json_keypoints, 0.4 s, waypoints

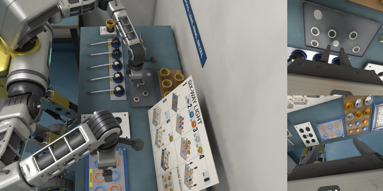R 301 -390 311, 0 0 -100, 0 -100 0, 110. L 438 89 42, 0 0 -100, -1 -100 0, 29. Base. Camera 318 -680 1081, 12 55 -83, 99 -11 7
{"right": {"points": [300.6, -389.6, 430.7, 300.6, -324.6, 310.7, 300.7, -454.6, 310.7]}, "left": {"points": [437.9, 88.6, 162.0, 438.0, 64.0, 42.0, 438.2, 113.1, 42.0]}, "base": [0.0, 0.0, 0.000]}

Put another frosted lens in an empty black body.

{"left": {"points": [438.7, 88.4, 143.4, 438.8, 63.7, 23.5, 439.1, 112.8, 23.4]}}
